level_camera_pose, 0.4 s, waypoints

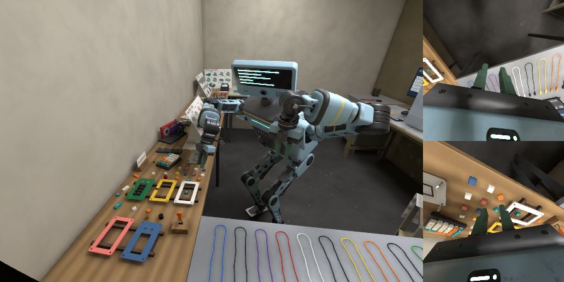R -62 565 827, -27 95 -17, 53 1 -85, 26. L 271 394 637, 1 100 1, 76 0 -65, 26. Base. Camera 645, 0 46 89, 100 1 0
R484641457473595483553501415026 L568599409501600501576500435026 B500500500

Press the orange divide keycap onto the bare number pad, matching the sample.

R484649453472594478562500421026 L568598409
